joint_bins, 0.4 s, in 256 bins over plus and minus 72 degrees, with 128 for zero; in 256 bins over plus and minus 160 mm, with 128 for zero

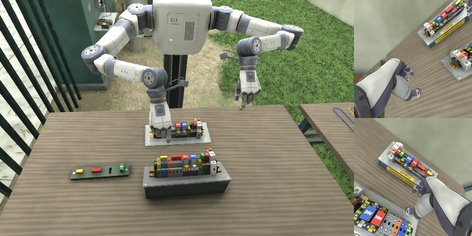R joints 74 33 -72 90 51 -72 55, 663 -114 95, -1 10 -99, 100 3 0, 29, tips 15 16 124, 15 78 125, 7 44 74, -10 40 65, -22 40 58. L joints 89 54 -83 116 59 -78 64, 560 199 153, 0 0 -100, -100 0 0, 26, tips 15 -18 124, 15 -75 125, 7 -43 74, -10 -40 66, -21 -40 59. Torso joints 665. Base. Camera 1140 -158 693, -68 11 -72, 10 99 5

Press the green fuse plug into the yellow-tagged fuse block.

130 133 131 102 140 140 94 79 128 128 128 128 128 128 128 128 128 128 128 129 129 127 129 128 128 128 128 128 128 128 70 128 128 128 128 128 128 128 128 128 128 128 128 128 128 128 128 128 128 128
